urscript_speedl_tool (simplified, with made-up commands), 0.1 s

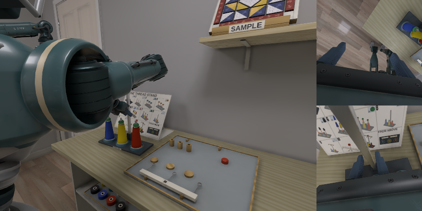R -179 240 855, 39 63 68, 86 1 -50, 29. L -581 -13 850, 0 100 0, 98 0 -20, 110. Base. Camera 1217, 0 22 98, 100 1 0

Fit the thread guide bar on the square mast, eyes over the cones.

right: speedl(in_tool([0.051, -0.001, -0.040, 0.00, 0.00, 0.00]), a=5)
right: rq_move(189)
left: speedl(in_tool([0.000, 0.000, 0.000, 0.00, 0.00, 0.00]), a=5)
left: rq_move(0)
set_base([0.000, 0.000, 0.00])
